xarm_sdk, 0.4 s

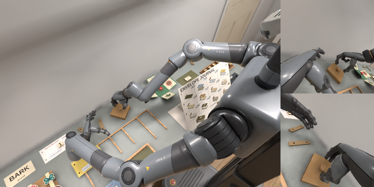R 620 157 72, -1 0 -100, 97 24 -1, 46, tips 16 16 124, 26 78 125, 6 78 125, -13 40 66. L 584 315 109, -20 -88 -43, -98 21 4, 96, tips 17 37 106, 32 -130 106, 6 -131 107, -20 -130 104. Base. Camera 81 535 964, 44 -46 -77, -74 -67 -2
right.set_servo_cartesian([620.1, 156.8, 72.4, -179.5, -0.2, 103.9])
right.set_gripper_position(405)
right.move_thumb(16.5, 15.7, 123.8)
right.move_index(26.3, 77.7, 125.1)
right.move_middle(5.6, 78.1, 124.7)
right.move_ring(-13.1, 40.3, 66.2)
left.set_servo_cartesian([584.3, 315.0, 108.6, 174.7, -64.5, -97.2])
left.set_gripper_position(850)
left.move_thumb(17.4, 36.6, 106.4)
left.move_index(31.8, -129.7, 105.9)
left.move_middle(5.6, -131.0, 107.4)
left.move_ring(-20.5, -130.4, 104.0)
base.move(0.0, 0.0, 0.0)

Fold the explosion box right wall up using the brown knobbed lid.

right.set_servo_cartesian([621.4, 157.0, 68.2, -179.7, -0.2, 103.9])
right.set_gripper_position(404)
right.move_thumb(16.6, 15.8, 123.8)
right.move_index(26.2, 77.9, 125.1)
right.move_middle(5.6, 78.0, 124.7)
right.move_ring(-13.4, 41.1, 65.4)
left.set_servo_cartesian([584.1, 314.9, 108.7, 174.7, -64.5, -97.2])
left.move_thumb(17.2, 37.1, 105.8)
left.move_index(31.8, -129.6, 106.7)
left.move_middle(5.6, -131.2, 107.8)
left.move_ring(-20.7, -130.4, 104.0)
